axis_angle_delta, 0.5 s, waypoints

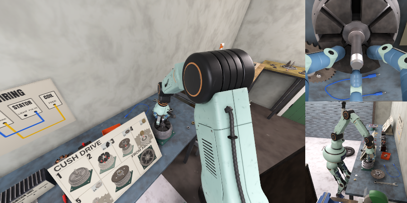R 483 -106 971, 11 4 -99, 25 97 6, 36, tips 0 -26 146, 22 12 146, -23 13 146. Base. Camera 49 170 1534, 69 -36 -63, -46 -89 0

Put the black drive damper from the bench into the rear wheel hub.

position: 0.2 0.1 -0.4; rotation: -0.30 0.95 0.00 6.0; gripper: 2.1; thumb: 0.0 0.2 -0.1; index: -0.3 -0.1 -0.1; middle: 0.3 -0.2 -0.1
base: -0.1 0.0 0.0
